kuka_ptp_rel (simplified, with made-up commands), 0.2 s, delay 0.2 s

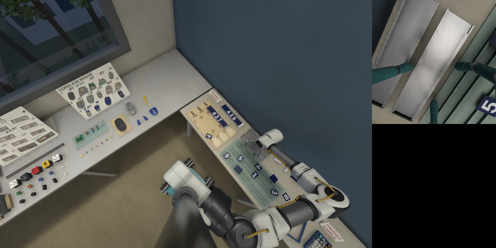R joints 86 36 -120 101 79 -59 -101, 548 -164 14, 0 0 -100, -98 17 0, 87, tips 0 -50 199, 43 25 199, -43 25 199. Torso joints 454. Base. Camera 21 31 1145, 26 25 -93, 69 -72 0

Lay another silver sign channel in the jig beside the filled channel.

PTP_REL {A1 -0.06, A2 -0.18, A3 0.12, A4 -0.52, A5 0.28, A6 -0.01, A7 -0.41}
GRIP(87.4)
